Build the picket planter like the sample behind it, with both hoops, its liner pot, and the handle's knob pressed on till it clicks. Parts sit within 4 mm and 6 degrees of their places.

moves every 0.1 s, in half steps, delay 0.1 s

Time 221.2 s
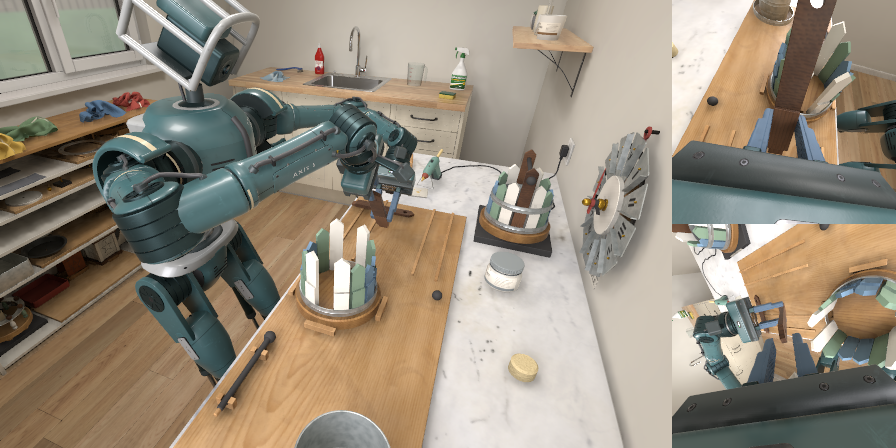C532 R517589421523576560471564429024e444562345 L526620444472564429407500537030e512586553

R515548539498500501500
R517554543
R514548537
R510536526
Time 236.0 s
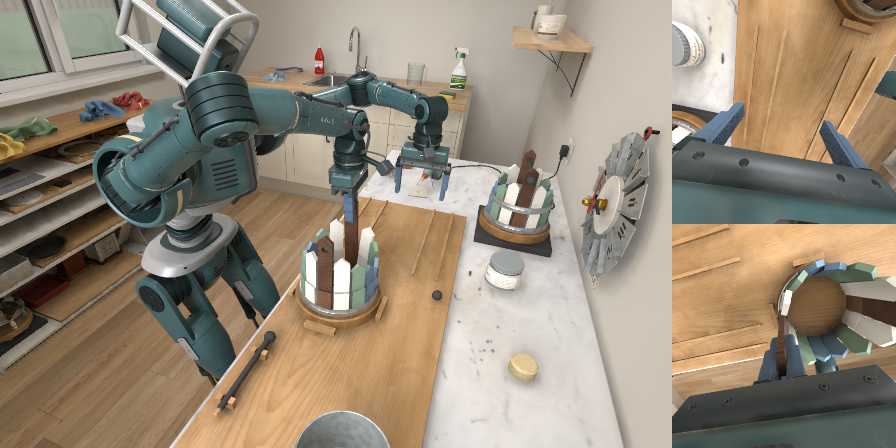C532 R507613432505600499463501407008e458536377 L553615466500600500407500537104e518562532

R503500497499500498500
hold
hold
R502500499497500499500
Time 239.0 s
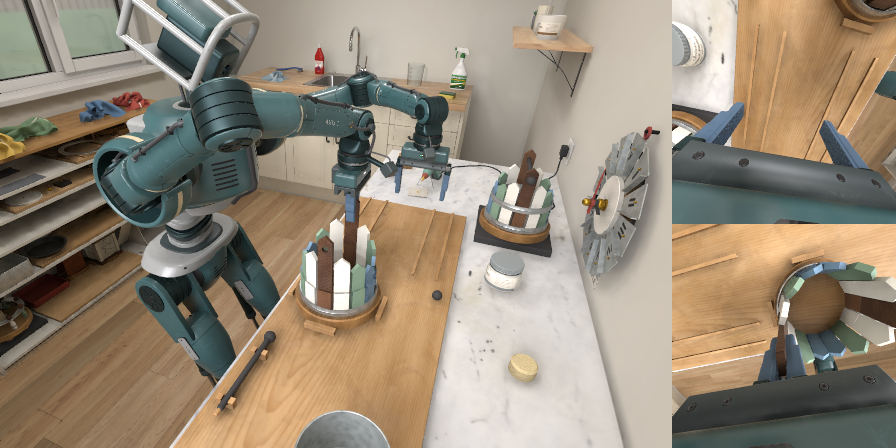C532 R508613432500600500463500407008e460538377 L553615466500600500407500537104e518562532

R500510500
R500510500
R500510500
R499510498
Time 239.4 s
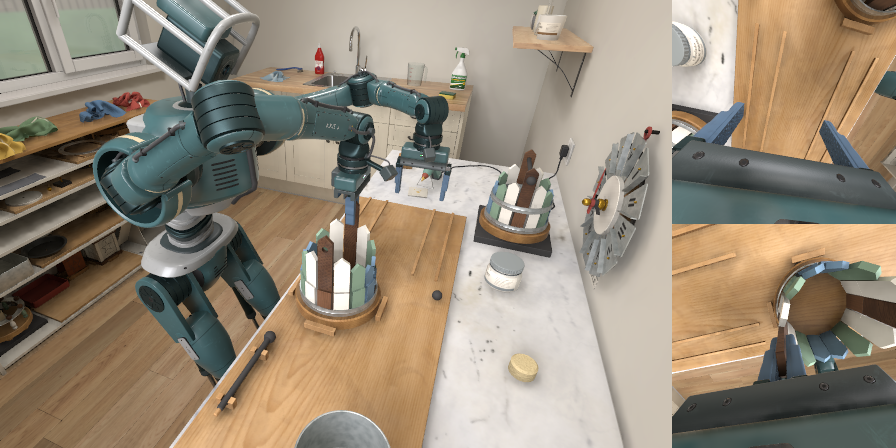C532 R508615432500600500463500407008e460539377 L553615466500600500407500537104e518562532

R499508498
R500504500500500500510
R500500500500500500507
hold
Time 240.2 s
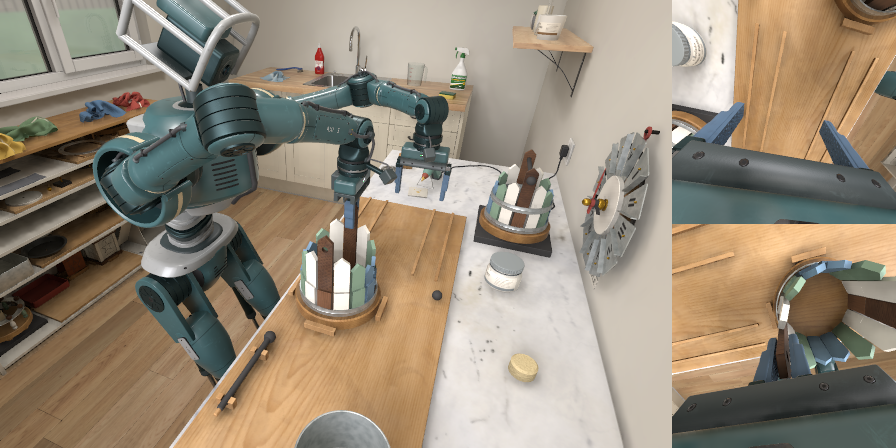C532 R508616432500600500463500407015e461540377 L553615466500600500407500537104e518562532

hold
R500474500500500500509
R500442500e482474505
R500406500e475462508
R500392494499498498500e472464505
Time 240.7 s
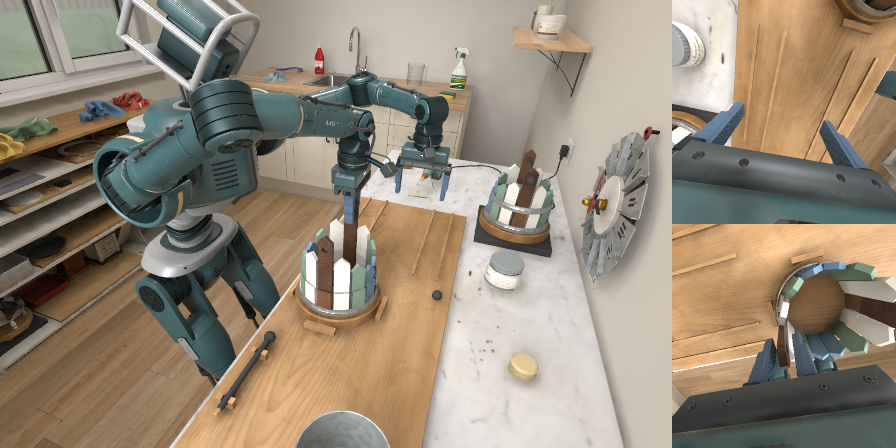C532 R508608432500600500463500407024e457535377 L553615465500600500407500537104e518562532

R500416455497488499500e467478476
R497454409495478498500e460496447
R496484379493470498500e455512427
R494502369493468498500e453522424
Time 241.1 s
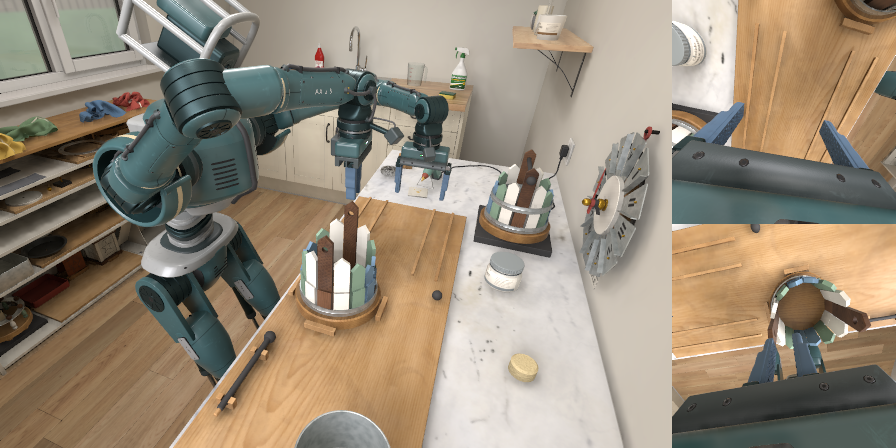C532 R507593419502600498474498404024e449533368 L553615466500600500407500537104e518562532

R494510367490466497500e450526425
R492514368490466497500e446530429
R486522370490464497500e444534434
R480530372491464499489e441538437
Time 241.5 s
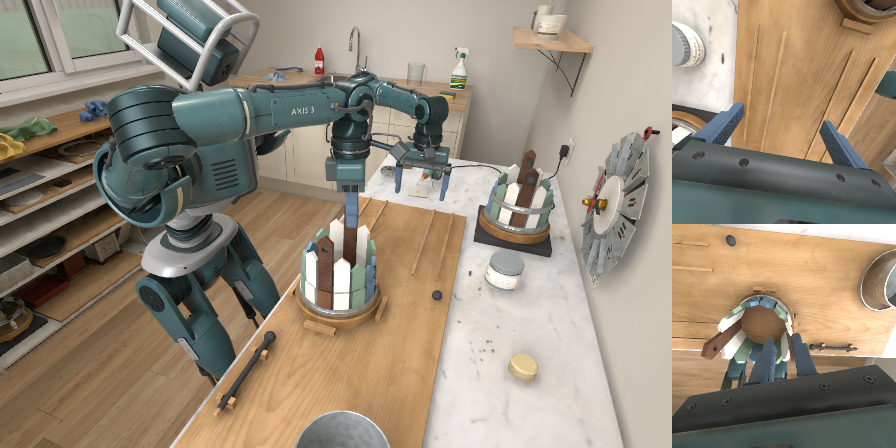C532 R506595391505600493498493400024e438540352 L553615466500600500407500537104e518562532

R474540377491464499500e438542440
R468550384491464499500e436546445
R462560390489464500500e431550450
R458566396489466500500e430552457
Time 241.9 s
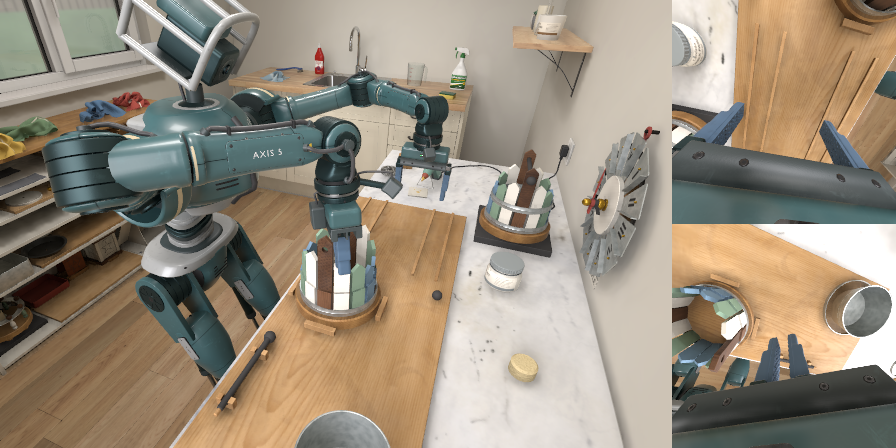C532 R500604366509599489525487404013e424550340 L553615466500600500407500537104e518562532

R456570399489466500500e427554462
R456574403489466500500e430554469
R459580411489468500500e434558474
R466582423489470500500e447562480
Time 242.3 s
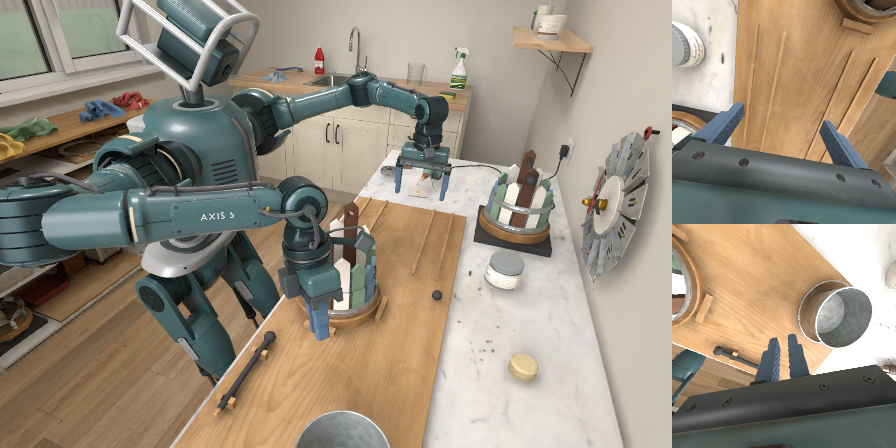C532 R490620344512598484547480414013e409562333 L553615466500600500407500537104e518562532

R476570443492476501500
R484552465494482500500
R494526485
R499510496
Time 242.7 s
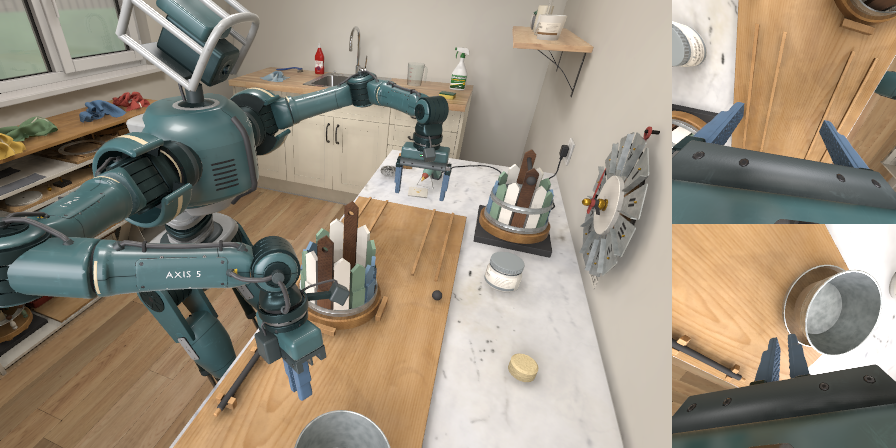C532 R485633334515597481561476424013e403569332 L553615466500600500407500537104e518562532

hold
hold
R501502497503500503500
R502506495506500504500
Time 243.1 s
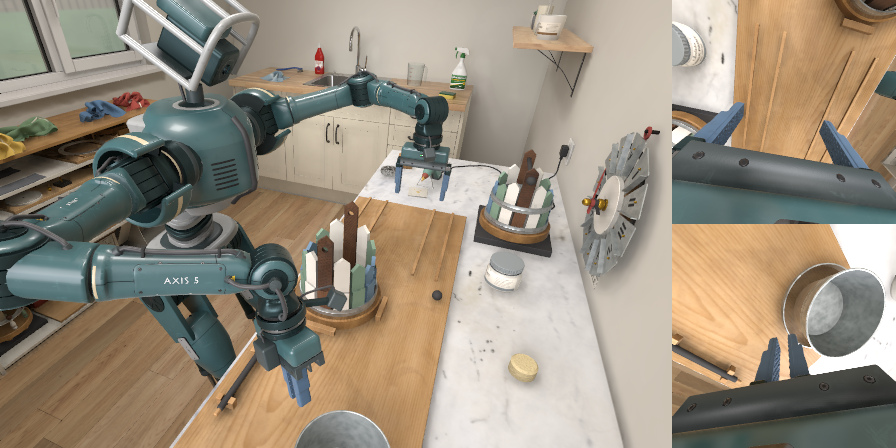C532 R485634334515597481561476424013e404569332 L553615466500600500407500537104e518562532

R504518494
R504530494501500502500
R504540494
R506542493
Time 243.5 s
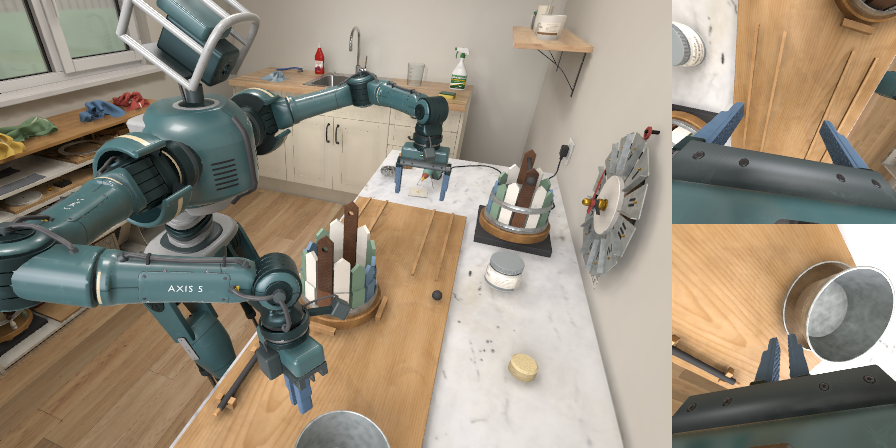C532 R486638332513598484561479424013e406570332 L553615466500600500407500537104e518562532

R508544493e510518498
R505544492e510520498
R505544492
R506542493
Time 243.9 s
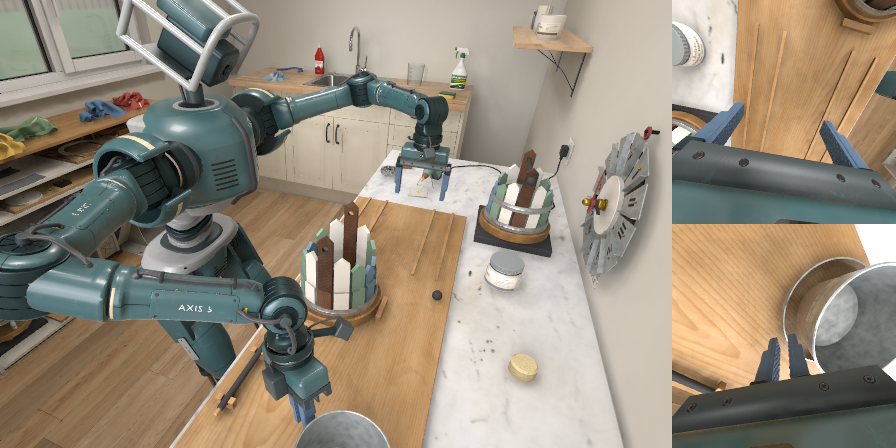C532 R487648331513598484561479424013e409573331 L553615466500600500407500537104e518562532

R506538493
R504530494
R501518497
hold
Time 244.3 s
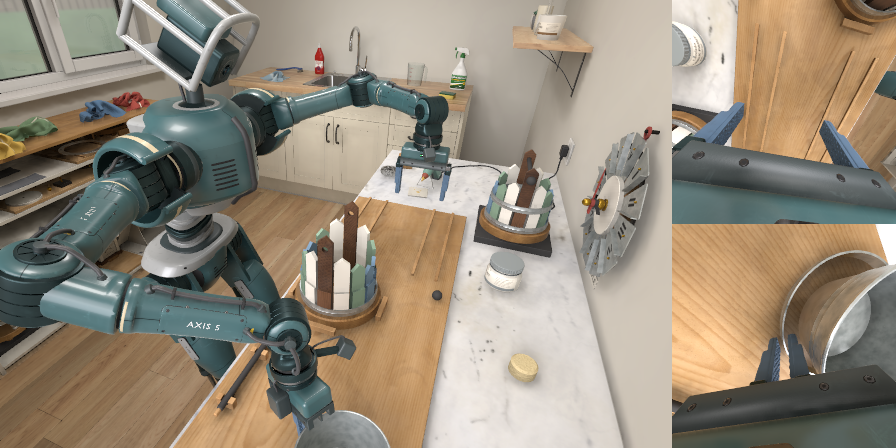C532 R489655329513598484561479424013e411575331 L553615466500600500407500537104e518562532

R500500500
R500498500500500500487
hold
hold
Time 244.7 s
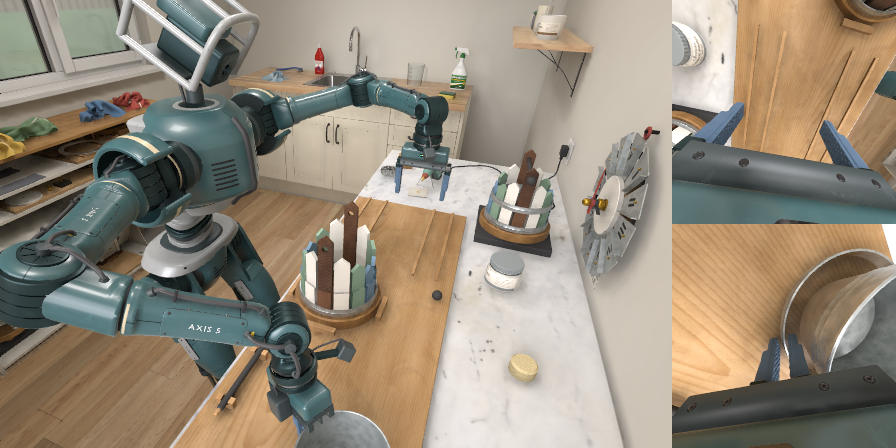C532 R488655330513598484561479424005e411575331 L553615466500600500407500537104e518562532

hold
hold
hold
R500498500
R500488500
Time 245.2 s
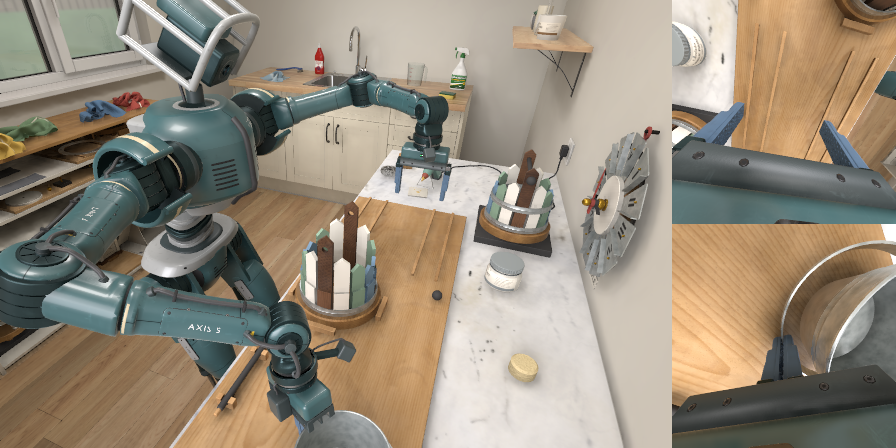C532 R488655330513598484561479424002e411575331 L553615466500600500407500537104e518562532

R498474501
R497456503
R497444503
R497434503
